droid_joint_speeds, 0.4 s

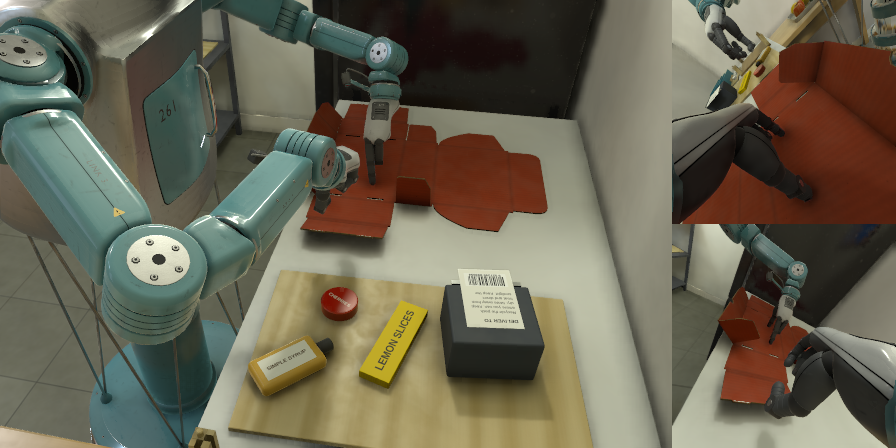R joints 71 40 -82 118 67 -42 13, 394 -1 103, -8 23 -97, 39 90 18, 17, tips 17 24 107, 17 68 108, 6 43 74. L joints 38 53 -42 99 90 -68 -61, 429 237 16, 1 -1 -100, -8 100 -1, 58, tips 13 5 125, 15 -93 127, 6 -44 64. Torso joints 289. Base. Camera 548 -770 675, -15 76 -63, 98 19 -1

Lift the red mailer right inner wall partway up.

[-0.49, 0.13, 0.36, 0.32, -0.94, -0.34, 1.55, 0.91, 0.001, 0.013, 0.000, 0.003, -0.015, 0.000, 0.000, 0.000, 0.000, 0.00, 0.00, 0.00, 0.00, 0.00, 0.00, 0.00, 0.41, 0.000, 0.012, -0.001, -0.002, -0.013, -0.001, 0.000, 0.000, 0.004, 0.000, 0.000, 0.000, 0.000]
